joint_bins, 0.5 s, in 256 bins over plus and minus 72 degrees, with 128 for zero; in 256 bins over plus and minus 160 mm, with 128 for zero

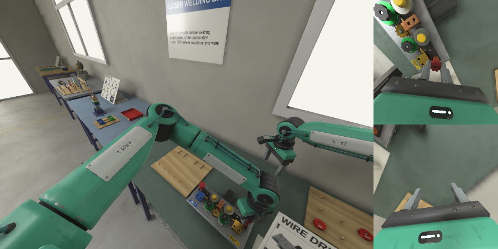R joints 103 40 -115 90 -80 74 -65, 647 -248 191, 0 0 -100, 93 37 0, 78. L joints 94 -5 -113 97 92 -67 -55, 424 -141 104, -1 0 -100, 42 -91 -1, 25. Torso joints 737. Base. Camera 142 21 688, 81 22 -55, 26 -96 0

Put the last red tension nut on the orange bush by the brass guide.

128 128 128 128 128 128 128 181 127 128 129 128 127 127 80 93 128 128 128 128
